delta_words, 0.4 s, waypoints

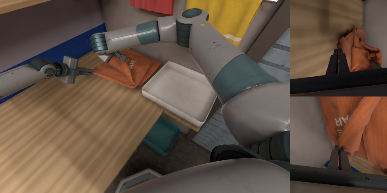R -162 444 668, 4 66 75, -65 59 -48, 4. L -327 516 587, 35 66 67, 31 -75 58, 4. Base. Head -20 52. Camera 1405, 0 79 61, 100 0 0

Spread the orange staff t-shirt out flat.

R right 6 up 25 near 8 tipnear 11 cw 5 tipleft 17 close 3 L left 22 up 14 near 62 tipnear 4 ccw 10 tipleft 1 close 2 B500500500
